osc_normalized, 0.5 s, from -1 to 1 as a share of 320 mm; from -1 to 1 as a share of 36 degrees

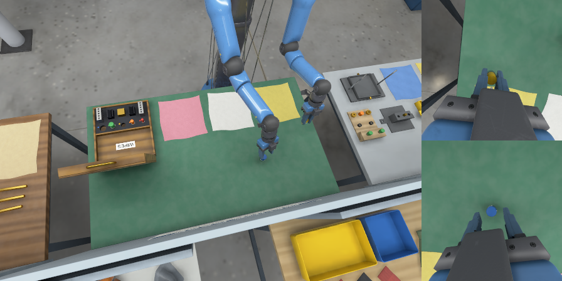R 687 -9 100, 35 11 -93, 31 -95 0, 51. L 548 261 112, 34 1 -94, 1 -100 0, 21. Base. Camera 934 -427 1166, -32 13 -94, 19 98 7

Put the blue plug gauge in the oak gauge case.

[0.018, 0.017, -0.076, 0.000, 0.000, 0.000, -0.08, -0.002, 0.002, 0.000, 0.000, 0.000, 0.000, 1.00, 0.000, 0.000, 0.000]
